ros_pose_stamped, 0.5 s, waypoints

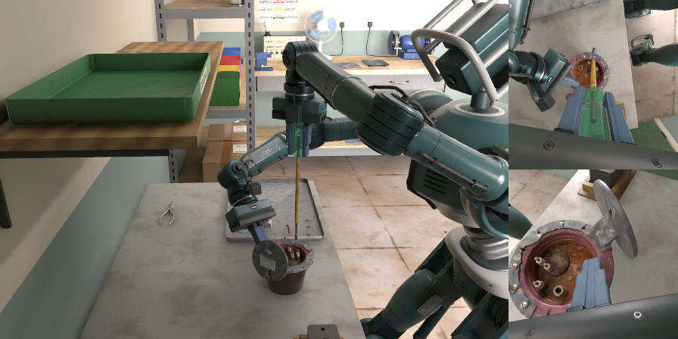R 494 39 100, -37 62 -69, 80 59 10, 0. L 420 -17 333, -1 -1 -100, -88 47 0, 23. Base. Camera 568 956 703, -5 -92 -39, -100 5 -1
right_pose: {position: {x: 0.4944, y: 0.0392, z: 0.1001}, orientation: {x: -0.399, y: -0.829, z: -0.217, w: 0.327}}
right_gripper: {position: 0.0000}
left_pose: {position: {x: 0.4204, y: -0.0166, z: 0.3330}, orientation: {x: 0.512, y: -0.859, z: 0.001, w: 0.004}}
left_gripper: {position: 0.0231}
base: {forward: 0.0000, left: 0.0000, turn_left: 0.000}

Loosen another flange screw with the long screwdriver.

right_pose: {position: {x: 0.4956, y: 0.0379, z: 0.0942}, orientation: {x: -0.403, y: -0.829, z: -0.213, w: 0.324}}
left_pose: {position: {x: 0.4198, y: -0.0172, z: 0.3241}, orientation: {x: 0.887, y: -0.461, z: -0.002, w: 0.004}}
left_gripper: {position: 0.0003}
